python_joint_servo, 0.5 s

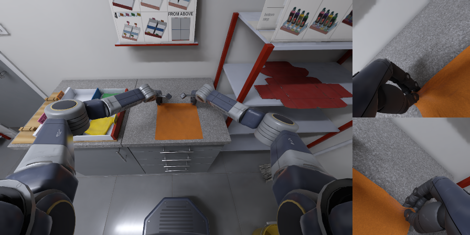R joints 19 66 -86 53 40 -46 44, 695 -113 31, 7 0 -100, 100 7 7, 0, tips 17 46 122, 24 56 125, 6 52 123, -10 43 56, -22 42 51. L joints 19 74 -102 53 53 -38 49, 695 110 31, 7 -1 -100, -99 12 -7, 0, tips 17 -45 123, 25 -52 126, 7 -50 124, -10 -43 56, -22 -41 51. Torso joints 653. Base. Head 0 52. Camera 110 0 637, 61 0 -79, 0 -100 0
right.servo_j([0.339, 1.154, -1.495, 0.922, 0.702, -0.799, 0.774])
right.gripper.move(0.000)
right.move_thumb(0.017, 0.046, 0.122)
right.move_index(0.024, 0.056, 0.125)
right.move_middle(0.006, 0.052, 0.123)
right.move_ring(-0.010, 0.043, 0.056)
right.move_little(-0.022, 0.042, 0.051)
left.servo_j([0.336, 1.300, -1.787, 0.921, 0.923, -0.660, 0.850])
left.gripper.move(0.000)
left.move_thumb(0.017, -0.045, 0.123)
left.move_index(0.025, -0.052, 0.126)
left.move_middle(0.007, -0.050, 0.124)
left.move_ring(-0.010, -0.043, 0.056)
left.move_little(-0.022, -0.041, 0.051)
torso.move(0.653)
base.move(0.000, 0.000, 0.000)
head.move(0.000, 0.908)

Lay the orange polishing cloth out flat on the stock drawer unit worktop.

right.servo_j([0.309, 1.160, -1.480, 0.861, 0.728, -0.775, 0.739])
right.gripper.move(0.017)
right.move_thumb(0.015, 0.028, 0.125)
right.move_index(0.024, 0.065, 0.125)
right.move_middle(0.006, 0.066, 0.125)
right.move_ring(-0.010, 0.041, 0.062)
right.move_little(-0.021, 0.039, 0.059)
left.servo_j([0.307, 1.293, -1.773, 0.860, 0.957, -0.644, 0.803])
left.gripper.move(0.010)
left.move_thumb(0.015, -0.032, 0.124)
left.move_index(0.024, -0.061, 0.125)
left.move_middle(0.006, -0.062, 0.125)
left.move_ring(-0.010, -0.040, 0.064)
left.move_little(-0.021, -0.039, 0.058)
